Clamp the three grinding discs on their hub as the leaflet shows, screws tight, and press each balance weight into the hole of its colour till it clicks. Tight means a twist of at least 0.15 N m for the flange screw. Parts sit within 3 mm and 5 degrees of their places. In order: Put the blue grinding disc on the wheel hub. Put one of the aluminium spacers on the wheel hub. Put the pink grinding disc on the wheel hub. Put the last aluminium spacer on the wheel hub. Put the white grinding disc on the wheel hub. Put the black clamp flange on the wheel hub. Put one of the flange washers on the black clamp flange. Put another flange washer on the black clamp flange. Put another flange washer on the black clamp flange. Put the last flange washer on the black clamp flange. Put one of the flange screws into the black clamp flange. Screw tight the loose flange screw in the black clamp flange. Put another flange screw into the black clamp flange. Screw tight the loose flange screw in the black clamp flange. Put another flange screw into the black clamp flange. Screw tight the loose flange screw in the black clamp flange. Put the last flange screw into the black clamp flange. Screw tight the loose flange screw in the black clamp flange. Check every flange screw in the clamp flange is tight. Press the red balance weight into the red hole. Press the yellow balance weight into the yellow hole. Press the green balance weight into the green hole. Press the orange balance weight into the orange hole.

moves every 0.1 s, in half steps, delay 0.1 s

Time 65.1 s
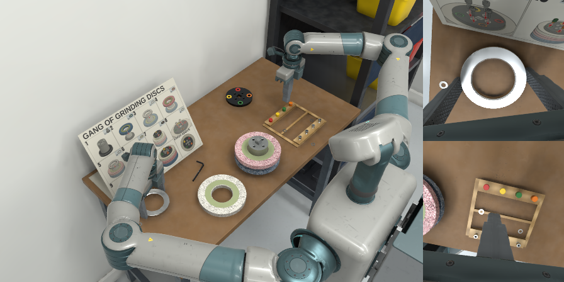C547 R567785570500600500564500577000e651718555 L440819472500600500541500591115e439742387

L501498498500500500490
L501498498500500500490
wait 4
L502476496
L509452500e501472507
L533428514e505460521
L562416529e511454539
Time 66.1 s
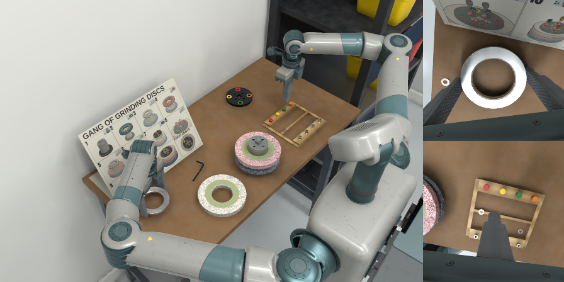C547 R567785570500600500564500577000e651718555 L441814472500600500541500591116e439740387

R502498496 L584412538e517454551
L589414541e520456557
L593418542e524456559
L595424543e528456564
L602434547
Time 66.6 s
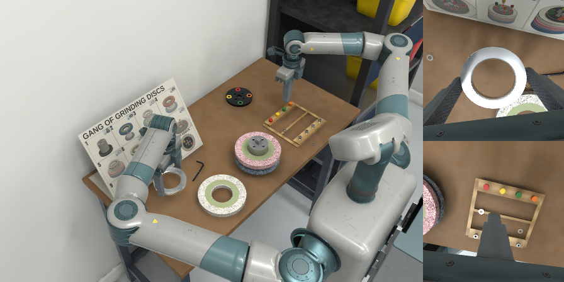C547 R567785570500600500564500577000e651718555 L458796481499600500541500591116e442729396

L607444550
L611458552
L613470551
L617482552
L616490554e556492584
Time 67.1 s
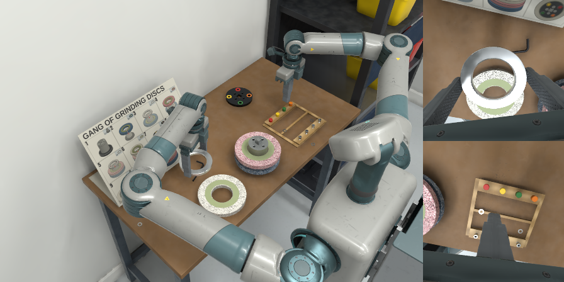C547 R567785570500600500564500577000e651718555 L484786495499600500541501591116e452722416

L618496555e562492585
L618496555e568492586
L618498555e572496584
L617498552e576498581
L617498552e581500579
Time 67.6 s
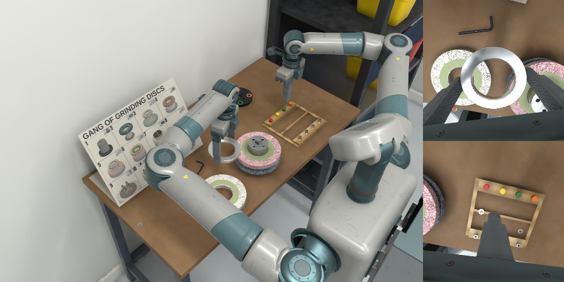C547 R567785570500600500564500577000e651718555 L507786507500600500541501591116e463720431

L617496552e586502577
L611496552e587502571
L604498548e585504563
L582504537e570506549
L559512525
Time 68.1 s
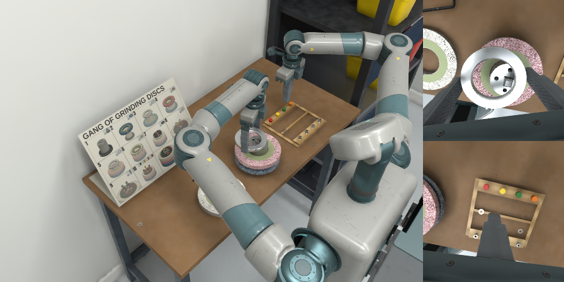C547 R567785570500600500564500577000e651718555 L531786519500600499541501591116e481720448

L532522512
L514530503
L504522497
L499510497
L499500497
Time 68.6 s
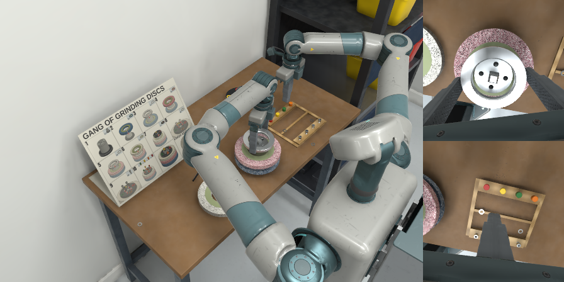C547 R567785570500600500564500577000e651718555 L536792522500600500541500591116e487723452

hold
hold
L502502496
L502508496
L502516496
L500522496
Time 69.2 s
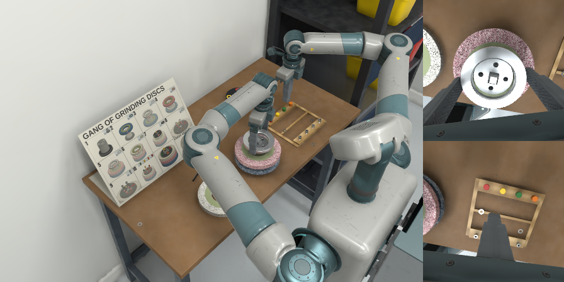C547 R567785570500600500564500577000e651718555 L536793522500600500541500591116e487724452

L500532496
L499538497
L499534497
L501526498
L502514496
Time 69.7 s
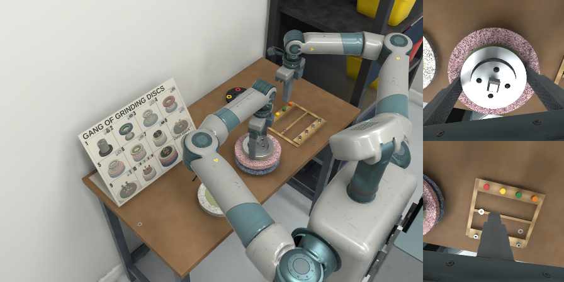C547 R567785570500600500564500577000e651718555 L536801522500600500541500591116e486729453

hold
hold
hold
L499496497
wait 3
L502498496500500500513
hold
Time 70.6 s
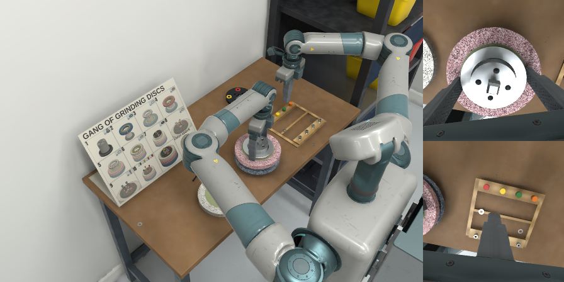C547 R567785570500600500564500577000e651718555 L536802522500600500541500591116e486730453

hold
hold
L499492497
L499478497
L499464497
L500458496
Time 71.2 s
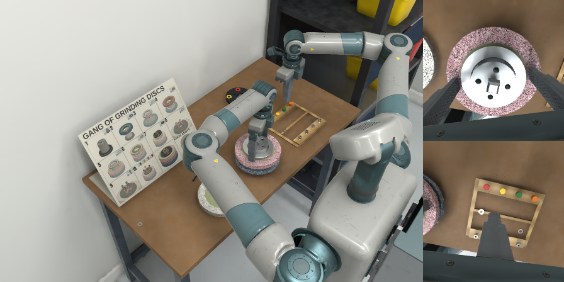C547 R567785570500600500564500577000e651718555 L536800522500600500541500591128e487729453

L500464496
hold
hold
hold
hold
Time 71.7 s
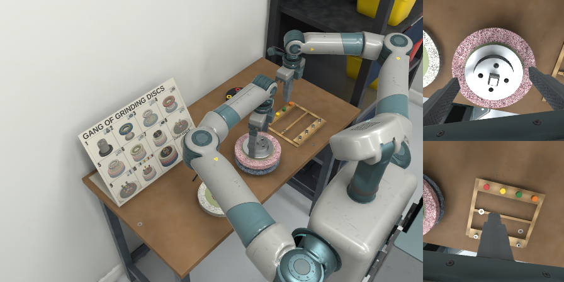C547 R567785570500600500564500577000e651718555 L536795522500600500541500591128e487726452

R487498478 L497474501500502500460
R471496456 L490454502500504500460
R449496427 L469444491500506500460
R435496407e441476510 L447454471500508500460
R425498392e427470510 L429468442501510498460e430482451
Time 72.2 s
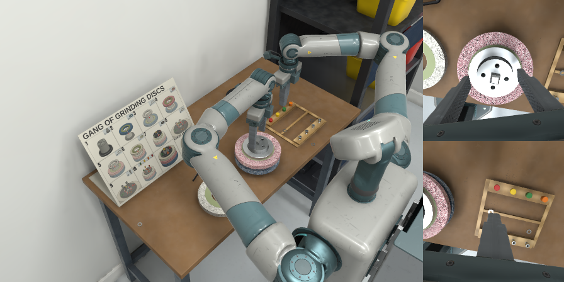C547 R560785559500600500564500577000e644716556 L532787521500600500544500590056e484722450

R422498389e417468509 L421484417501512498460e413488433
R423498387e409470508 L420494401500512500460
R425498388e402470504 L421498395500510500483
R425498388e399470500 L424500394500510500500
R424498390e392474497 L424504394498510499500
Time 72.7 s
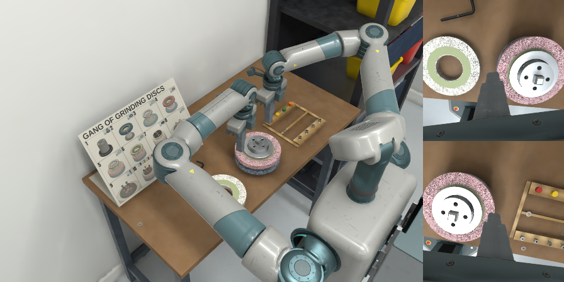C547 R545785538501600501564499577000e629709557 L517785503500600501551499586000e468720436

R422498389e388470491 L424512392497510501500
R422498389 L424520394497510501500
R424504390 L426534398497510501500
R425514391 L429544401498510499500
R432538400e382504476 L433558406498510499500
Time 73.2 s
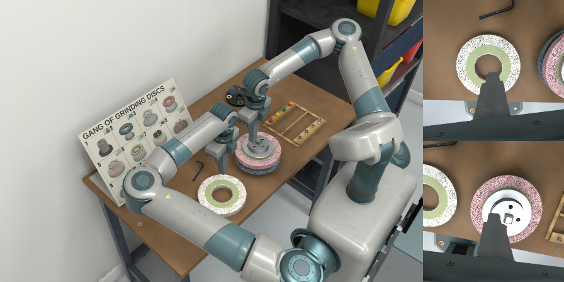C547 R527786512501600501564499577000e599702553 L499790479500600501558499581000e448724410

R440562414e389516475 L436566409498510499500
R457586438 L440572418498510499500
R475598461 L448570426497508501500
R489586481 L461556444499506502500
R499564493 L473538460499504502500
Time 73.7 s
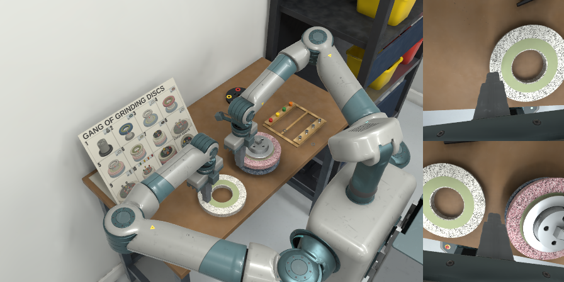C547 R518801499501600500564499577000e582707549 L487804462500600500563500578000e441733394

R503536499 L485520477
L495508488500502500500
R501502498
hold
hold
hold
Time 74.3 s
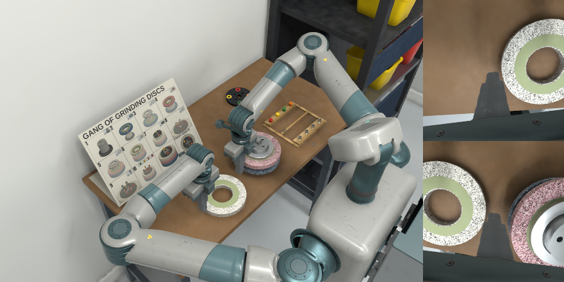C547 R518808498500600500564500577000e580713550 L485808459500600500565500576000e439736387

hold
R502498501 L502498501
hold
hold
L503498499
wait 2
R503516495 L503516499
R504534493 L505534498
R503550495e484528501 L505548498
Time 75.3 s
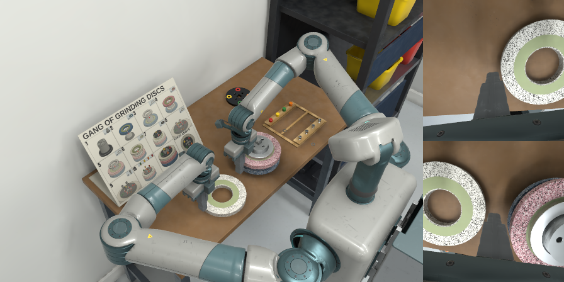C547 R518809499500600500564500577000e580713550 L485809459500600500565500576000e439737388

R502550496 L504550500
R496536494 L506536505
R493520487 L512520508
R488508483 L516506513
R487502482 L515500514
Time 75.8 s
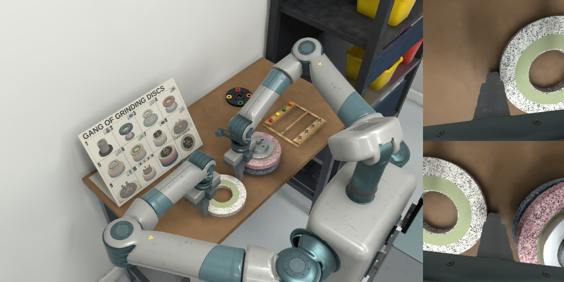C547 R518818497500600500564500577000e576718550 L486818460500600500565500576000e440742389

L517500515
R488500483498500504500
hold
hold
hold
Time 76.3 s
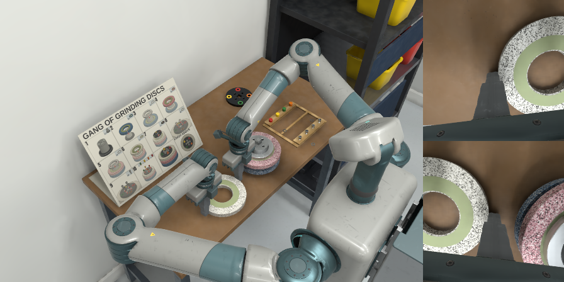C547 R517818497502600502565497576000e574718548 L486818460498600498564503577000e440742392

R488476483 L515478514
R490450484 L517450515
R498416490 L529416519
R512394495e546440503 L542394523e505436525
R523384498 L554386527
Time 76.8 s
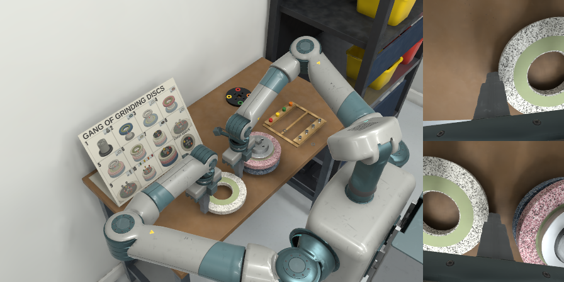C547 R518810498503600503565496576000e578711549 L487810461498600497564503577000e441736394

R532386503 L560386532
R542396510 L570396538
R554410516 L582410546
R570434526e606482520 L597436556
R579460538e616500523 L608458566
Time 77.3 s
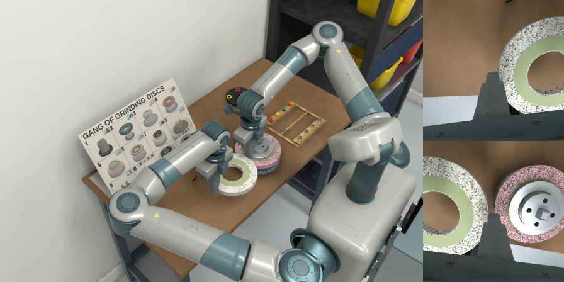C547 R528791502502600503564497576000e591702551 L496791465498600497564503577000e444724402

R574480553e621514523 L604478582
R564488568e618526519 L593488596
R549492581e611530516 L577492609
R538490589 L567492615
R528492590 L559492617
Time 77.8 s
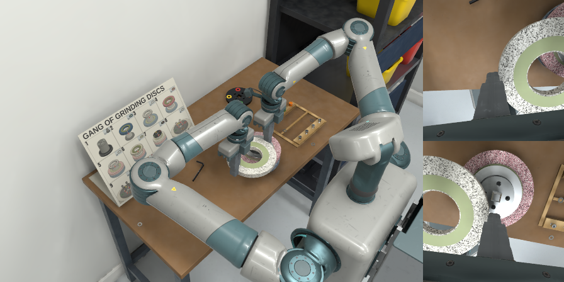C547 R546787520502600502564497576000e621705556 L514786484498600497564504577000e459720426

R524492586 L553492612
R515494564 L543494591
R505496538 L535498567
R498504517 L527506545
R492514503 L523514530
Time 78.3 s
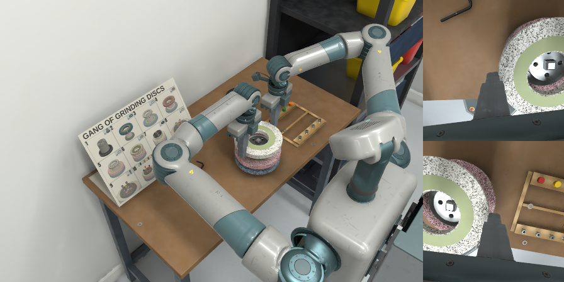C547 R552787538502600502565497576000e633711557 L520787502498600496564504577000e469722438

R489518495 L519520521
R488518489 L519518516
R489510486e497502501 L519510512
Re496498500
hold
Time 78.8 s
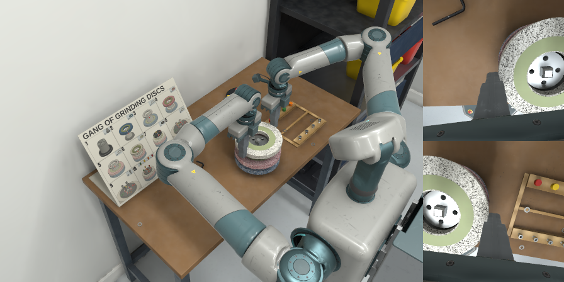C547 R552792540502600502565497576000e633713557 L520792504498600497564504577000e469724439

hold
hold
R486498484 L517498511
R486506484 L515506510e503506504
R487516482 L515516510
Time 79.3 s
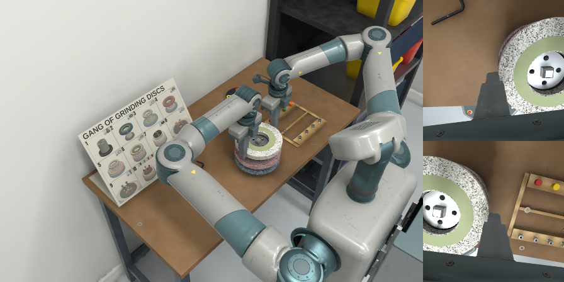C547 R552793540502600502565497576000e633713557 L521793504498600497564503577000e469725439

R487520482 L517520511
R487520482 L518520509
R486516484 L518516509
R487508482
hold
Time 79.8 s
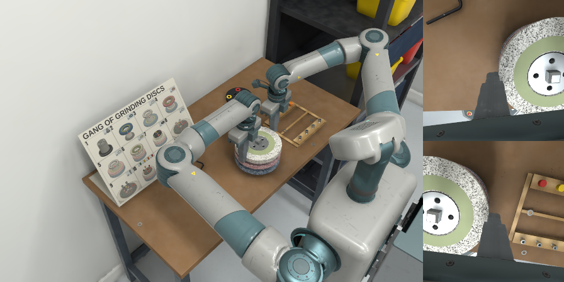C547 R552798540502600503565497576000e632715558 L520798503498600497564503577000e469727439

L517500511
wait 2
R496500494 L509500500
R505498503 L500498491
R512484508 L493484483
R516468513 L488468480
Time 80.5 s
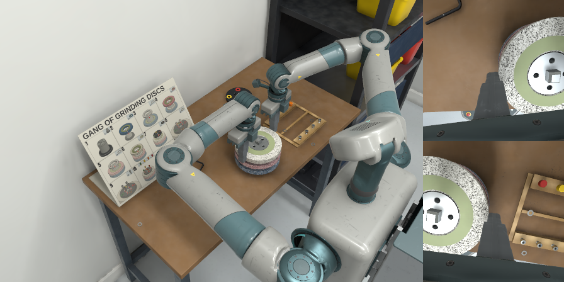C547 R552798540501600501564498577000e633716558 L521798503499600499564502577000e468728438

R514456512 L487456482
R510456507 L491458487
L496472491
R503486499
hold
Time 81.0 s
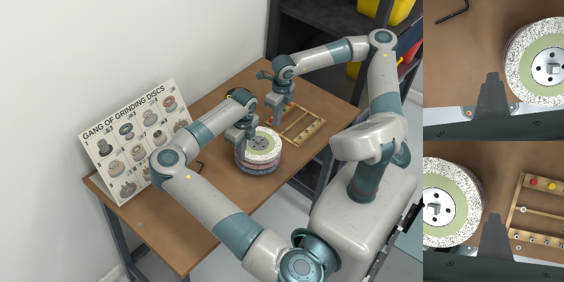C547 R555791543500600500564500576000e638715557 L518791500500600500565500576000e465724434

hold
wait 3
R499498497 L500498496
R497498496
hold
hold
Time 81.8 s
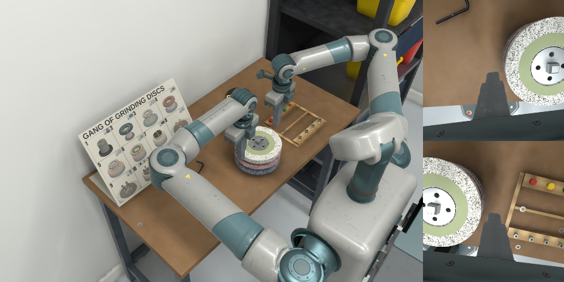C547 R555791543500600500564500576000e638715557 L519790500500600500565500576000e465724434

hold
hold
R492496521500506500540e491494500 L488494480
R481496546500510500540e481494502 L474490462
R464496580500516500540e469496504 L456482435
R455498603500520500540e456500507 L445478418
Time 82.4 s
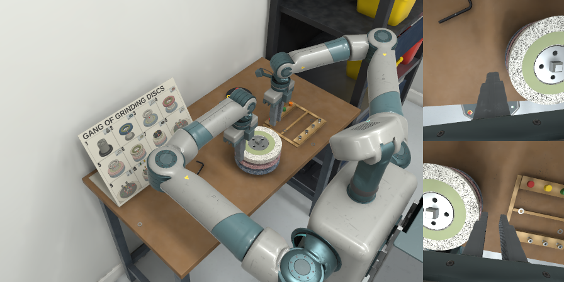C547 R553790546500600500566500575037e637714557 L517790498500600500565500576000e463724432

R449498618502524501540e445502508 L440478411
R448498624502524501540e436502508 L444478416
R447500626502526501540e429504507 L456482433
R449502627502526501512e419506506 L469486451
R448510624504526500500 L483492471
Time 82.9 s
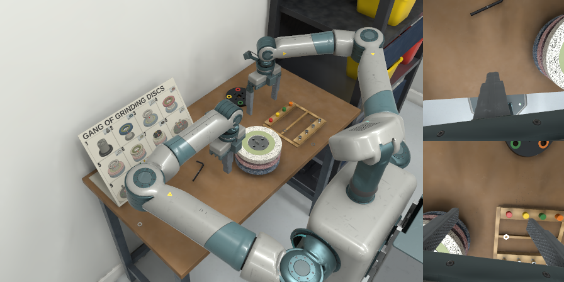C547 R542791571500600499578501563126e626714558 L506786481500600501565499576000e451721415

R448522624504526500500 L492496485
R448536620504526500500
R453550615504526502500
R456560605504524502500
R462566593504522502500
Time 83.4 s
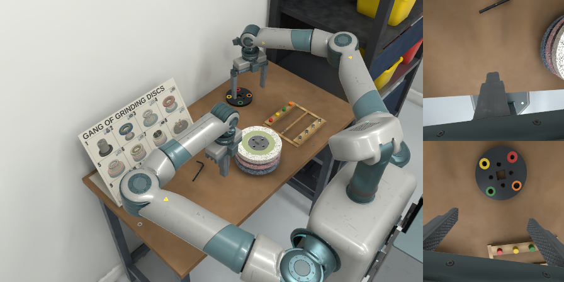C547 R530796597500600499589500546128e606719558 L503785478500600500565500576000e450721412

R471558571503518499500
R480542548504514500500
R489522526
R495508509
hold
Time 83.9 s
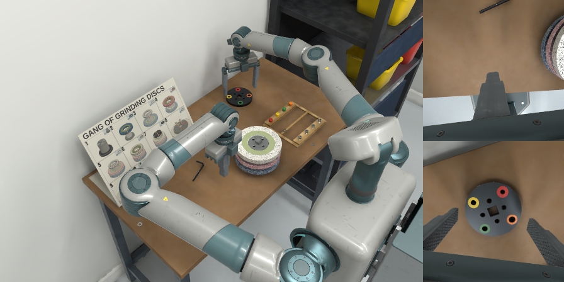C547 R524808612500600499594500535128e587730555 L503785478500600500565500576000e450721412

hold
hold
R501498498500500500500
hold
R500504496
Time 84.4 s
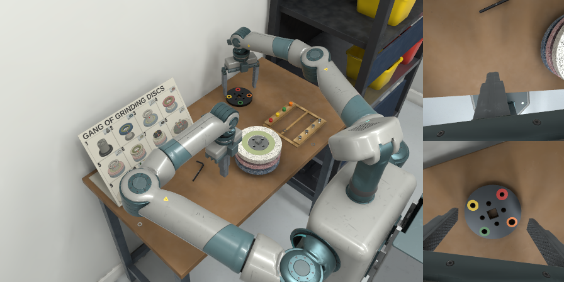C547 R524808613500600500594500534128e587730555 L503785478500600500565500576000e450721412

R500518496
R500530496
R500540496
R500538496
R500534496
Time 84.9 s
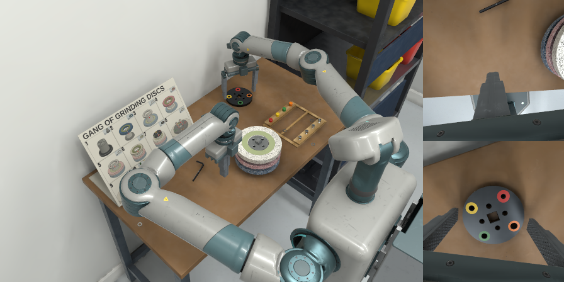C547 R523815613500600500594500534128e586734555 L503785478500600500565500576000e450721412

R502522496
hold
hold
hold
R500496496500500500460
R500496496500500500460
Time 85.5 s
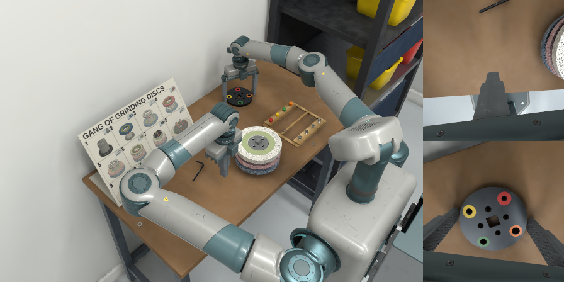C547 R523818613500600500594500534128e586736555 L503785478500600500565500576000e450721412

R500498496500500500460
R502498496500500500490
R502498496500500500490
R502498496500500500490
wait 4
R502474492
R502448483
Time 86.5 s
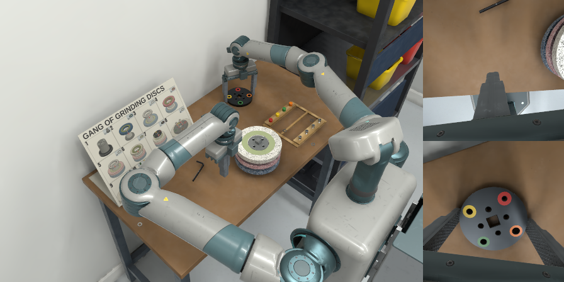C547 R523818613500600500594500534119e585736555 L503785477500600500565500576000e450721412

R504422457e539438506
R508400428502502501500e563424512
R513396403e575426511
R516398394500502500500e569434506
R514406388497502501500e560442501
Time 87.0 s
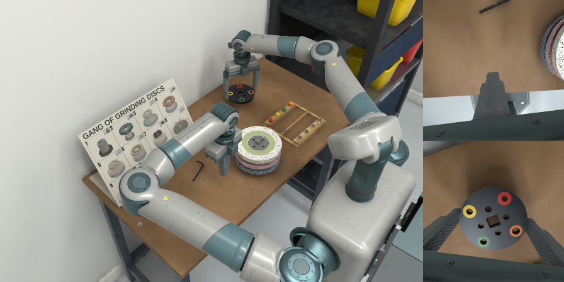C547 R525805604500600501594500534119e597724558 L503785478500600500565500576000e450721412

R512414383497504501500e553446498
R514426375e549452496
R515438369e541456494
R517452365498502499500
R516466362498502499500
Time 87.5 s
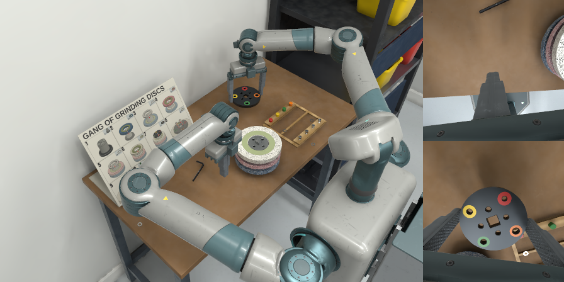C547 R528789579500600501595500532119e611712558 L503785478500600500565500576000e450721412

R517478361
R515486360498502499500
R516488358e503482495
R516490358498504499500e492478494
R516490362e486478493
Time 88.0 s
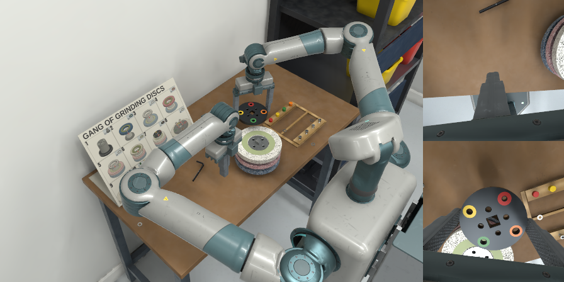C547 R532786550500600501595500530119e617707557 L503785478500600500565500576000e450721412

R515492369e479480494
R510494395e476486495
R507494425e478488495
R503500454499502502500e484494496
R501506471e485504499
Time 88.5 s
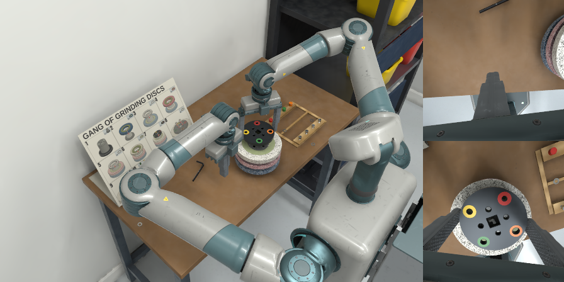C547 R536786525500600500596500529119e614703555 L503785477500600500565500576000e450721412

R502506483e491504500
Re491504500
hold
hold
R499498497
R499506497500498500500
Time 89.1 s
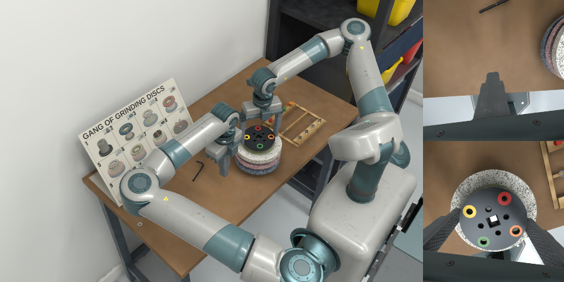C547 R536788522500600500596500528119e613703555 L503785478500600500565500576000e450721412

R501514498
R501516498
R502514496
R500512496
R500506496
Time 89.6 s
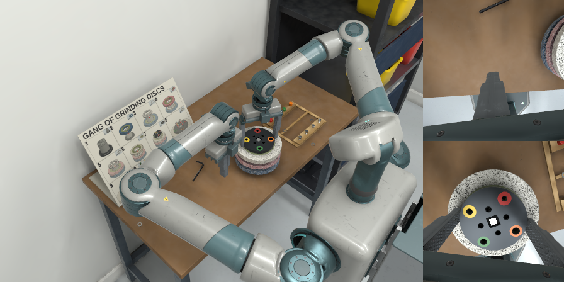C547 R536792522500600500596500529119e612706556 L503785478500600500565500576000e450721412

hold
hold
hold
R499492497
hold
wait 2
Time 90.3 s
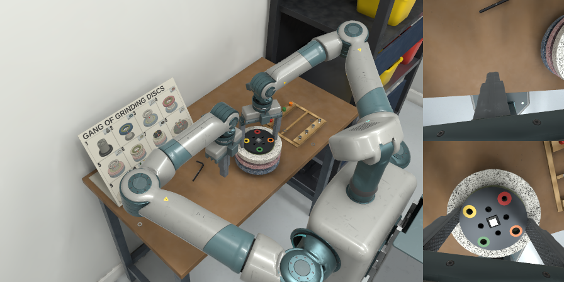C547 R536793522500600500596500529119e612706556 L503785478500600500565500576000e450721412

R500492496
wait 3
R502492496500500500510
R502498496
hold
R501496498
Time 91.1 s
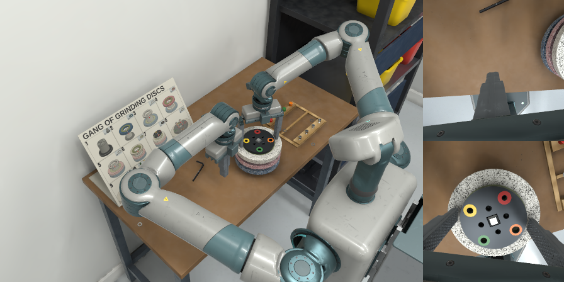C547 R536793522500600500596500529128e612706556 L503785477500600500565500576000e450721412

R500480500
R499466497
R500460496
R500468496
R501482498
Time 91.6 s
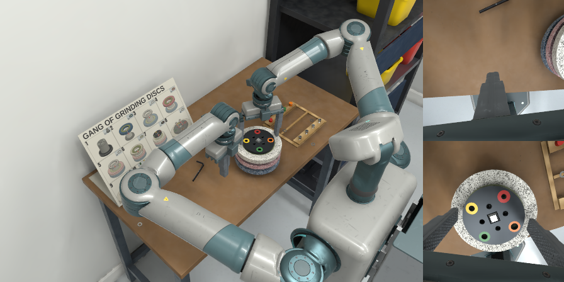C547 R536788522499600500596501529128e613705555 L503785477500600500565500576000e450721412

hold
hold
hold
R503498499500500500460
R519498516500498500460
